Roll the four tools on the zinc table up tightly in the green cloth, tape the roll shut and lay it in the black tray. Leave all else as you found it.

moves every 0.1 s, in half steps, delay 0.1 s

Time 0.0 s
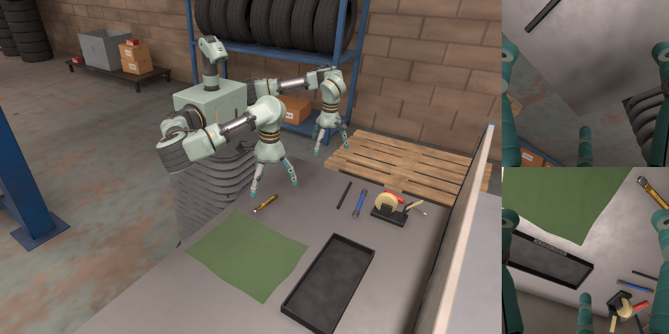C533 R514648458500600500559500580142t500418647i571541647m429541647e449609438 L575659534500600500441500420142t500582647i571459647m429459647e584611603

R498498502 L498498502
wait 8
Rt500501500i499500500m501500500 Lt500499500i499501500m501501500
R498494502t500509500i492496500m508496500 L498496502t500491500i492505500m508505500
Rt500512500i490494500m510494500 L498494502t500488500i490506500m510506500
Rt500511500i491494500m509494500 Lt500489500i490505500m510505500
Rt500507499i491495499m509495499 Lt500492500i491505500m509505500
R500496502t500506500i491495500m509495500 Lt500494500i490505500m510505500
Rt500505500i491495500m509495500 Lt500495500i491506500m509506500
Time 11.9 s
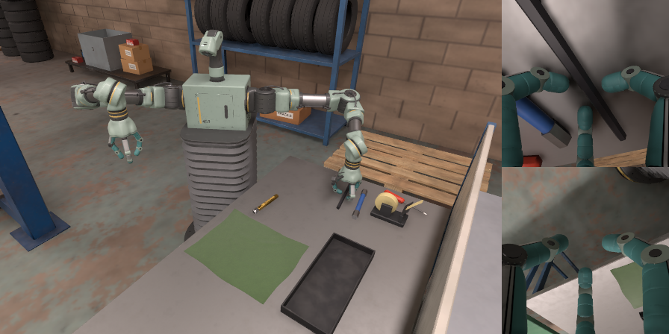C533 R390647498500600500599500486043t500470647i526515647m474515647e341609545 L601715523500600500413500549038t500527633i524486633m477486633e607634590

Lt500495500i496502500m504503500
Lt500497500i496502500m504502500
Lt500497500i496502500m504502500
Lt500497500i496502500m504502500
Lt500502500i496503500m504502500
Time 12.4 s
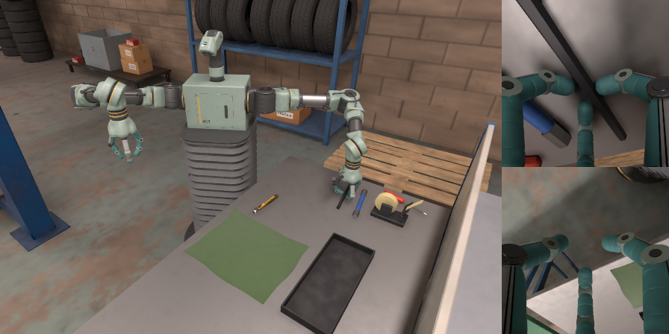C533 R390647498500600500599500486043t500470647i526515646m474515647e341609545 L601715523500600500413500549024t500521633i517490632m483490633e607634590

Li496503500m504502500
Li496503500m504503500
Li496502500m504503500
Li496502500m504503500
Li496502500m504502500
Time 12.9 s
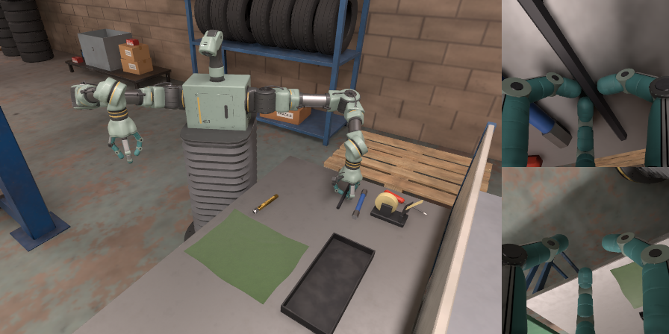C533 R390647498500600500599500486043t500470647i526515647m474515647e341609545 L601715523500600500413500549016t500523633i512493632m489494633e607634590

Li496502500m504502500
Li496503500m504502500
Li496503500m504503500
Li496503500m504503500
Lt500494498i496502496m504503496
Lt500489495i491505491m509505491
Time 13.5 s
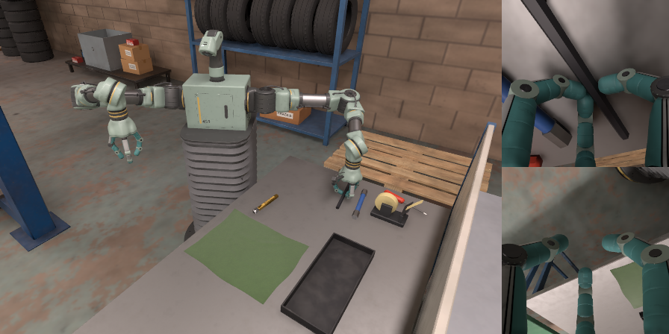C533 R390647498500600500599500486043t500470647i526515647m474515647e341609545 L601714523500600500413500549010t500524633i507496633m493496634e607634590

Lt500486493i486507487m513507487
hold
Lt500488494i488507490m512508490
Lt500491496i491506494m509506494
Lt500494498i495504497m506504497
Lt500496498i496503498m504503498
hold
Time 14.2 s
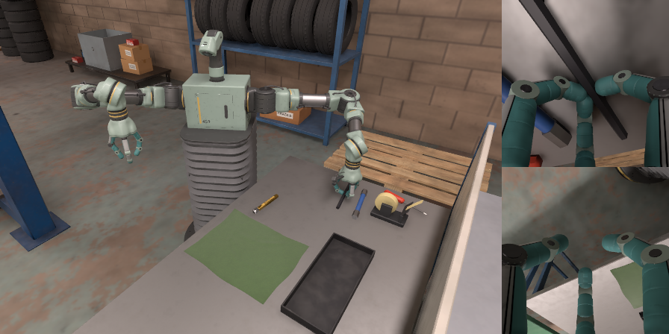C533 R390647499500600500599500486043t500470647i526515647m474515647e341609545 L601714523500600500413500549006t500520633i506496632m495496632e607634590

hold
L500472502
L496444500
L478418486
L453408469500502500500t500494498i495504496m506504496
L419414441500504500500t500494497i494504495m507504495
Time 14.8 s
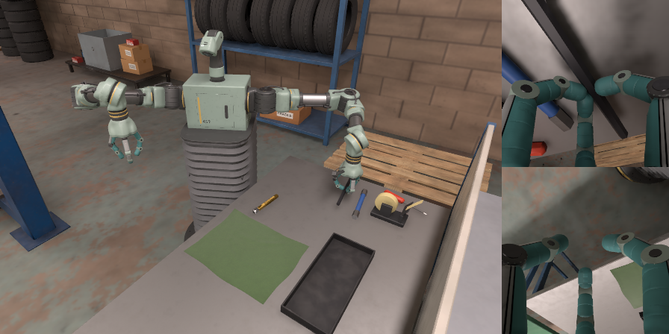C533 R390647498500600500599500486043t500470647i526515647m474515647e341609545 L600706522500600500413500549006t500520633i506496633m494496633e607634591

L393430420t500493497i493505495m507505494
L374452404500506500500t500493496i492505494m508505493
L366470398500506500500i492506493m509506493
L364484396500506500500t500492495i491506492m510506492
Re502500498 L362492396498506500500e453490347
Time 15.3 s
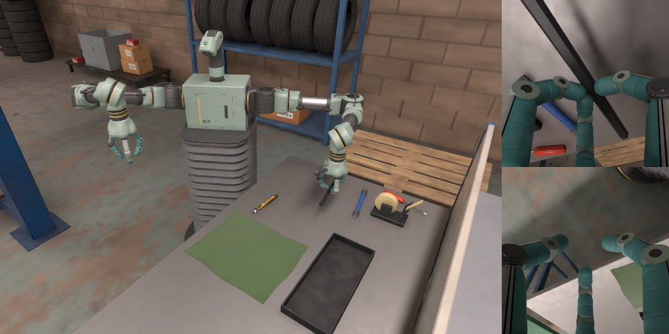C533 R390647498500600500599500486043t500470647i526515646m474515647e341609545 L577695504500600501415500552006t500519633i506496633m494496633e606632571

L364496398498506500500t500491495i490507492m511507491
L364494398498506500500i489507490m511507490
L364494398500506500500t500490494i488508490m512508490
L362496398500506500500t500489494m513508489
L362496396t500489493i487508489m513508488
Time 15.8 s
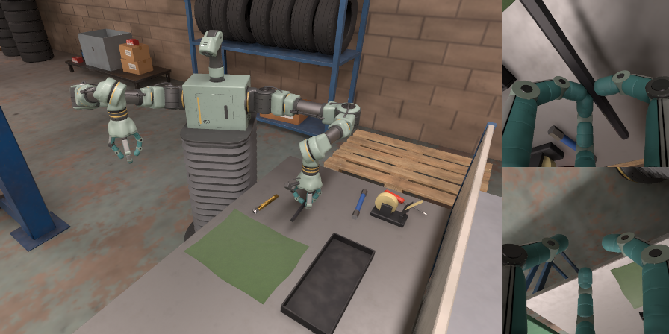C533 R390647498500600500599500486043t500470647i526515647m474515647e341608545 L549695482500600501417500556006t500519633i506496633m494496633e594630540

L362496396498506502500t500488493i487509488m514509488
L364498398498506502500m514509487
L366504400498506502500
L368522400498506500500t500488492i486509487
L374538404498506500500
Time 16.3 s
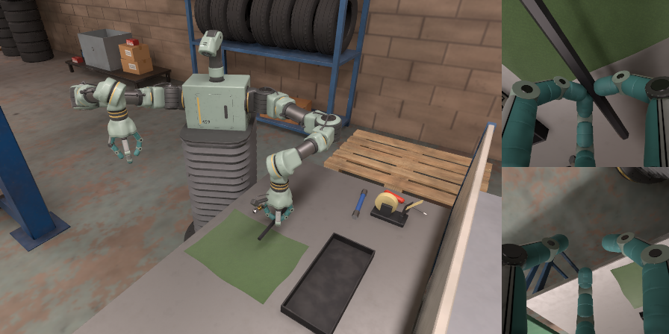C533 R390647498500600500599500486043t500470647i526515647m474515647e341608545 L520695460500600501419499559006t500519633i505496633m494496633e570630514

L391554418
L413558435498504500500
L443554459
L472546478498502500500
L492542492
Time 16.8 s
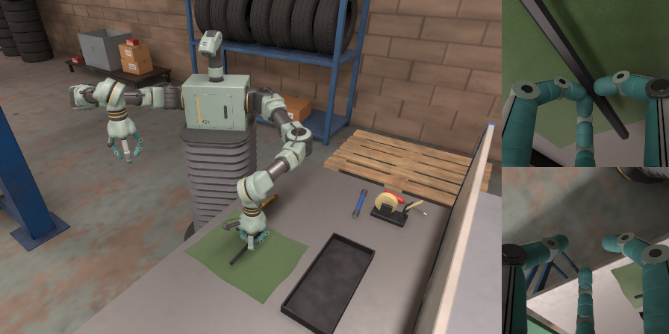C533 R389647498500600500599500486043t500470647i526515646m474515647e341608545 L500707444500600501421500561005t500519633i505496633m494496633e543636501

L500540500i487509488
L502528502t500492494i493505491m508505491
Lt500498498i504499497m496498497
Lt500503500i513494500m488494500
Li513494501m487494501
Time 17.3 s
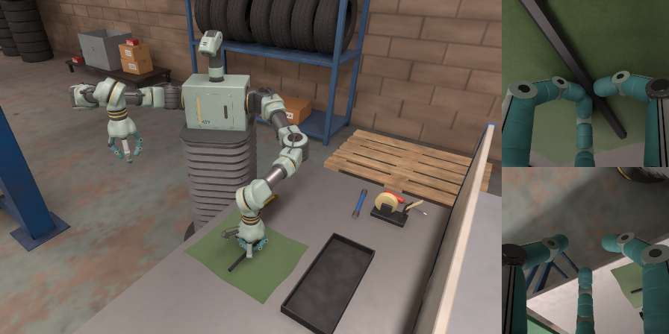C533 R390647498500600500599500486043t500470647i526515647m474515647e341608546 L499714444500600500421500561009t500519632i507494631m493494631e540641500

Lt500504500i512495501m489495501
Lt500502500i505498501m495498500
Li501499501
hold
Lt500499500i499500500
hold
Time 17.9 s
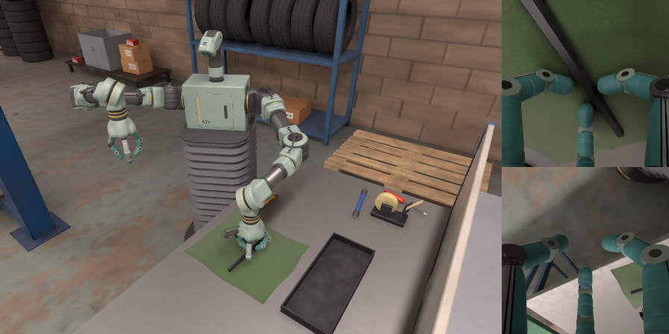C533 R390647498500600500599500486043t500470647i526515646m474515647e341608545 L499713444500600500421500561028t500522633i519489633m481489632e540641500

hold
hold
hold
L502498504
L504498504
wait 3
L500476502
L500456502
